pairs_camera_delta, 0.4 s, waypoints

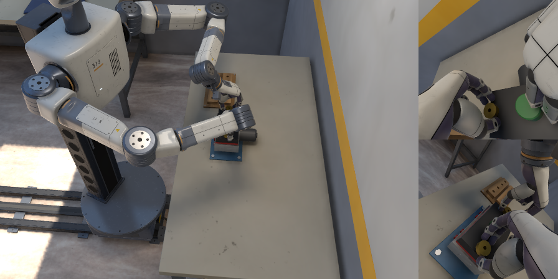R 70 -22 1360, 0 63 78, -16 -77 62, 27, tips 15 25 124, 24 68 125, 6 68 125, -10 40 65, -21 39 58. L 80 -122 1443, 0 64 77, -95 24 -20, 28, tips 15 -25 125, 23 -68 126, 6 -69 126, -10 -40 66, -21 -39 60. Base. Camera 1144, 0 -63 -77

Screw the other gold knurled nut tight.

R: position x=-1 y=+0 z=-1 rotation rx=-0.5 ry=-0.2 rz=-0.3 grip=-1 thumb thumb_x=-1 thumb_y=+0 thumb_z=+0 index index_x=+0 index_y=-1 index_z=+0 middle middle_x=+0 middle_y=+0 middle_z=+0 ring ring_x=+0 ring_y=+0 ring_z=+0 little little_x=+0 little_y=+0 little_z=+1 | L: position x=-1 y=+0 z=+0 rotation rx=+0.3 ry=-0.5 rz=-0.5 grip=-1 thumb thumb_x=+0 thumb_y=-1 thumb_z=-1 index index_x=+0 index_y=+0 index_z=+0 middle middle_x=+0 middle_y=+1 middle_z=+0 ring ring_x=+0 ring_y=+0 ring_z=+0 little little_x=+0 little_y=+0 little_z=-1 | base forward=+0 left=+0 turn_left=+0.0
